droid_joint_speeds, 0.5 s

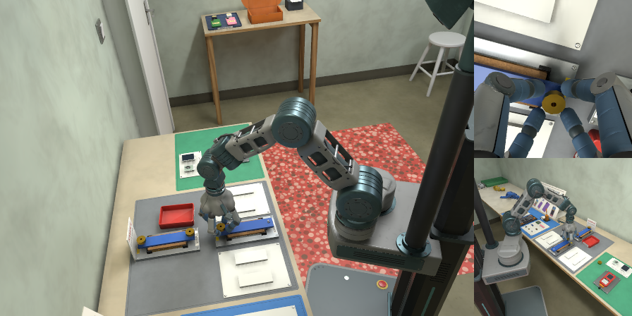R joints -76 77 33 100 0 47 4, 509 156 54, 0 0 -100, 100 -9 0, 35, tips 0 -27 157, 27 0 157, 0 27 157, -28 0 157. Torso joints 574. Base. Camera 147 935 1004, 27 -74 -62, -96 -28 -8

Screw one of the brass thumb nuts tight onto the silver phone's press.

[0.01, -0.02, 0.00, 0.00, 0.01, 0.00, -1.97, 0.78, 0.000, 0.000, 0.000, 0.000, 0.000, 0.000, 0.000, 0.000, 0.000, 0.000, 0.000, 0.000, 0.003, 0.000, 0.000, 0.000]
